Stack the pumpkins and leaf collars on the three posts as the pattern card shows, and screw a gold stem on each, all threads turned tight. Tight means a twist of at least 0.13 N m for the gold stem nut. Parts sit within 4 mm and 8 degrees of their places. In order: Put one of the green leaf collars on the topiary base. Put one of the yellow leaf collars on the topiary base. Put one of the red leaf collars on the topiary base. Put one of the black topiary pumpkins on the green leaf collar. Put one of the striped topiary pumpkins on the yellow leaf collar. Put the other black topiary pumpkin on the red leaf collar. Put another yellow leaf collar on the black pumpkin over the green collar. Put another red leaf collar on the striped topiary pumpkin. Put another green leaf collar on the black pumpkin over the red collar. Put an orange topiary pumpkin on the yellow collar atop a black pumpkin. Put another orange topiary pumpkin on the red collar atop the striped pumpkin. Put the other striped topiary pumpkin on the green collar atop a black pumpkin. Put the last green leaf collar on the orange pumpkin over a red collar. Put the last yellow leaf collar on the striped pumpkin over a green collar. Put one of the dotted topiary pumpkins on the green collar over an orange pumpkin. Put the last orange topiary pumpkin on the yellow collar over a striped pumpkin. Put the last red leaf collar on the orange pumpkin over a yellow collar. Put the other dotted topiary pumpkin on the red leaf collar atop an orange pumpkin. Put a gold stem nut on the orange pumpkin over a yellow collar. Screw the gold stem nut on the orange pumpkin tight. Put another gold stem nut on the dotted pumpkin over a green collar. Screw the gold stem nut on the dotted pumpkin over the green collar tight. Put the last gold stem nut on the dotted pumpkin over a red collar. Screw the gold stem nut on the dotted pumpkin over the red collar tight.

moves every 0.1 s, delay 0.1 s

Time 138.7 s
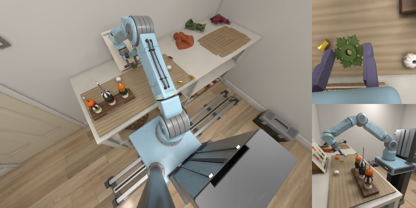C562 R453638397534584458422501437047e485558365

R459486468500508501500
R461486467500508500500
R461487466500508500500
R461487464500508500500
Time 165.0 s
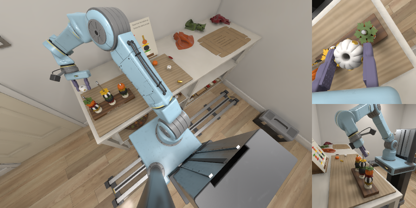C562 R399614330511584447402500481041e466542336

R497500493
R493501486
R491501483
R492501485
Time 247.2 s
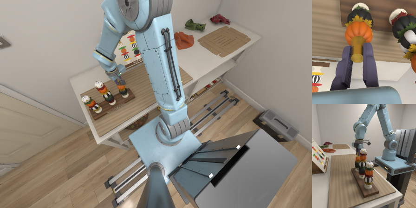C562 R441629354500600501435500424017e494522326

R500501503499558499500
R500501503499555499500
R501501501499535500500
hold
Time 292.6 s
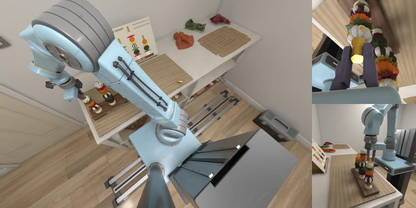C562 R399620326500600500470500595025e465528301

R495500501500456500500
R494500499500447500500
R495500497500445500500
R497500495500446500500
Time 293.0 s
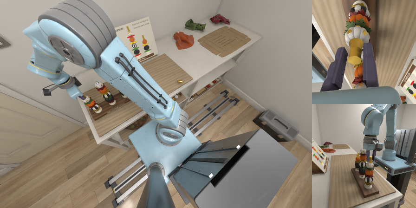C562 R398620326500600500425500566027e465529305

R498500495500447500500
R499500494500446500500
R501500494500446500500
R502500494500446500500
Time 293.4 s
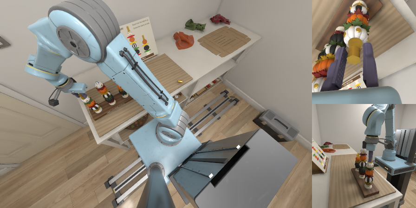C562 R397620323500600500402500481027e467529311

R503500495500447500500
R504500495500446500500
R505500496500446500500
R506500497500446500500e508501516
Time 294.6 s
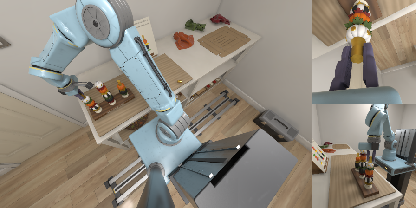C562 R401620322500600500526500403017e472530322

R496500501500552500500
R497500501500552500500
R497501502500552500500
R498501502500551500500
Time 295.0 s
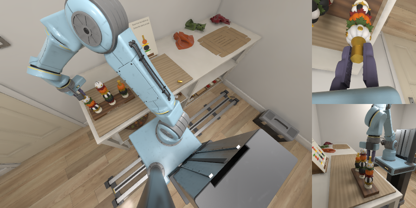C562 R399620322500600500451500413017e470529316

R498501502500551500500
R498501503500548500500
R499501502499542500500
R499501502499534500500e498501497
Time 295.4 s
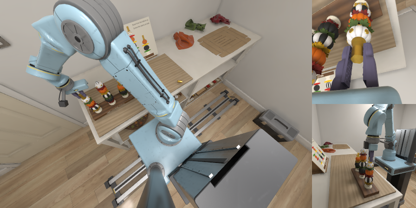C562 R398620324500600501405500468017e468528311

R500501501500527500500
R500501501500519500500
R500502501500513500500
R500502500500507500500
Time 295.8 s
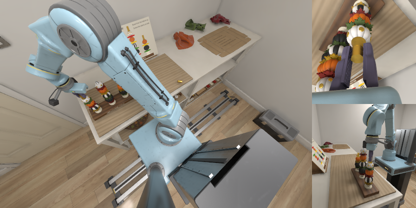C562 R398619324500600500401500510017e467528309

R500502500
hold
hold
R500502501499509500500
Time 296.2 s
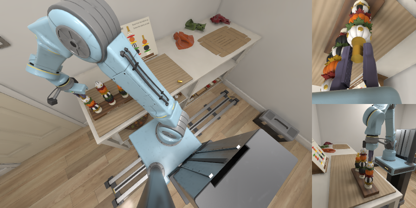C562 R398619324500600501401500514017e467528308

R500502501499517500500
R500502501500517500500
R500502501500514500500
R500502501500511500500
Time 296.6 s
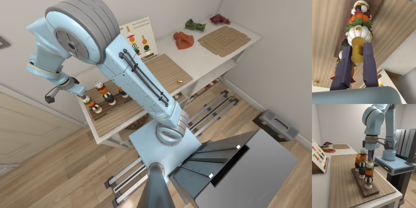C562 R398619325500600500406500535017e467528307

R500502500500508500500
hold
R499502500
hold
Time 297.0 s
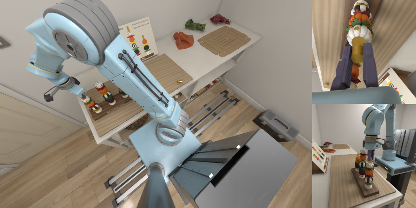C562 R398619325500600500410500544017e466528306

hold
R500502500500508500500
R500502501500515500500
R500502501500516500500
R500502501500513500500
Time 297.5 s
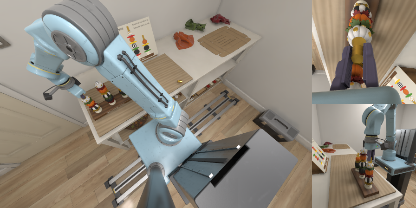C562 R398619325500600500417500556017e466528306

R500502501500510500500
R500502501500508500500
R500502501500505500500
hold
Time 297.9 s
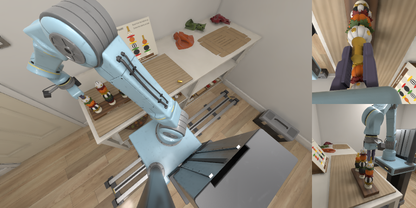C562 R398619326500600500426500567017e466528305

R500502500
hold
R500500500
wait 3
R500500500500500500510
hold
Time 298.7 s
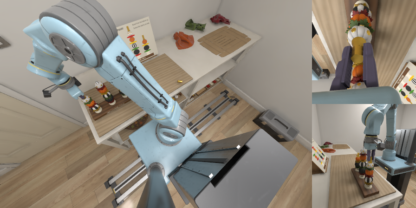C562 R398619325500600500426500567017e466528304

hold
hold
hold
R499501501
R497502502
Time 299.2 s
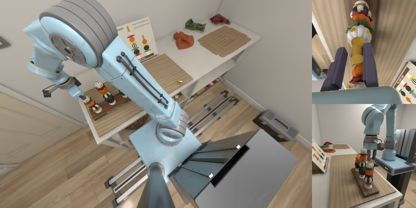C562 R398619326500600500426500567027e466528305

R497497503
R499489502
R500482500
R500480499
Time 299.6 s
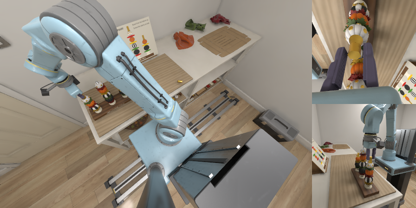C562 R398615326500600500426500567027e467528304

R500485500
hold
hold
hold
R505493501501498500500
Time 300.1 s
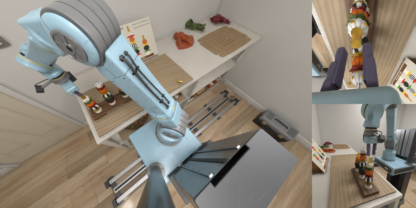C562 R398611326500600500426500567027e468527304

R511486502501495500500
R524484504501491500500
R535488506501487499500
R544492509501484499500
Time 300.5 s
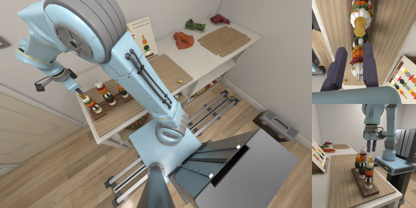C562 R403607327500600501421499561027e474523303

R546494510502482499503
R547496512502482499503
R547498513502482499500
R546500514502482500500
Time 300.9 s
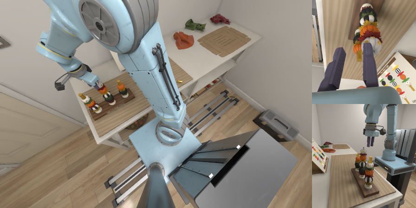C562 R422604332500600504408499539030e489517301

R546501515502482500500
R546503515502483499500
R546504516502483499500
R545505517502482500503
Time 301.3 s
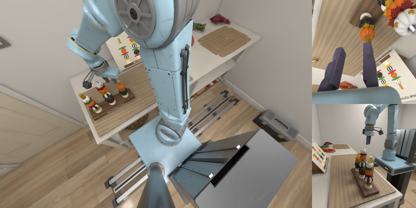C562 R442605338499600506401498513030e502513298

R545505517503482500500
R545507517503483500500
R545508517502482500500
R545509518502482500500
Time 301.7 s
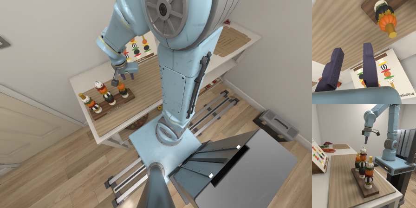C562 R462607346496599509401497486033e512511294

R545509519503482501500
R545510518503482501500
R544512518503483501503
R542513518503483501500
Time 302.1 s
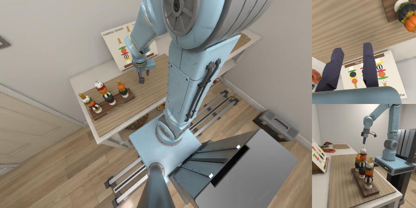C562 R481612354492599511408497460033e517510293

R541513517502483501500
R538513516502484501500
R536514515503485501500
R535515514503486501500
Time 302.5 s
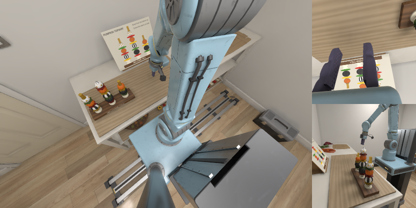C562 R499617362486598512421496439036e518511298

R534515514502486501500
R533516514502486502500
R534517514502486502500
R535519514503486502500
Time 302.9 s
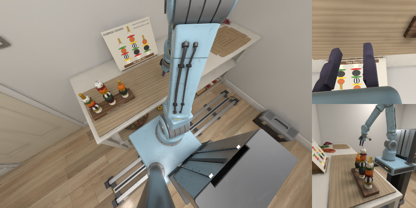C562 R514624368481598512436497424036e517513309

R537521514503485502500
R539524515502484503500
R540527516502483504500
R540530515503483504500
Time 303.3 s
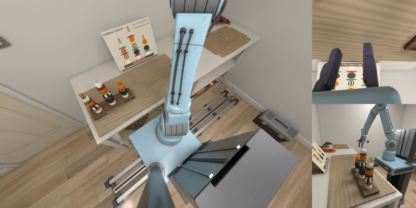C562 R532635375474596509457497410036e526520331

R539531514503484504500
R537532514503484504500e534528537
R535533513502485504500e536530532
R530532511502487503500e542528522
